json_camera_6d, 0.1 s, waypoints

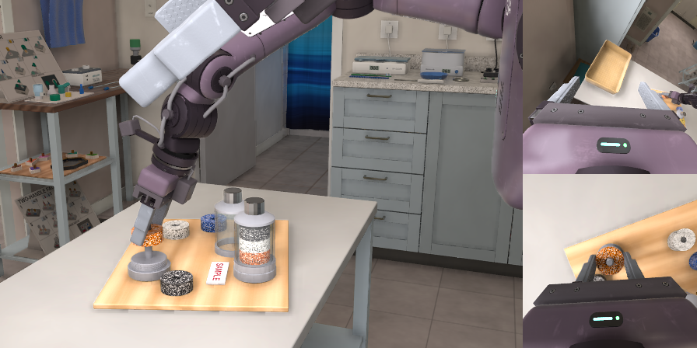R -184 90 1048, -37 85 37, 29 -27 92, 49. L -62 -82 411, -76 55 35, 2 -51 86, 110. Base. Camera 463, 0 -96 -28
{"right": {"position": [-0.184, 0.090, 1.048], "rotation": [-0.884, -0.443, 0.149, 0.291, -0.272, 0.917], "gripper": 0.049}, "left": {"position": [-0.062, -0.082, 0.411], "rotation": [-0.653, -0.658, -0.375, 0.024, -0.512, 0.859], "gripper": 0.110}, "base": [0.000, 0.000, 0.000]}

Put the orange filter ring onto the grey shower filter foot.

{"right": {"position": [-0.184, 0.119, 1.057], "rotation": [-0.884, -0.444, 0.150, 0.291, -0.270, 0.918], "gripper": 0.068}, "left": {"position": [-0.062, -0.082, 0.411], "rotation": [-0.652, -0.660, -0.374, 0.024, -0.511, 0.859], "gripper": 0.110}, "base": [0.000, 0.000, 0.001]}
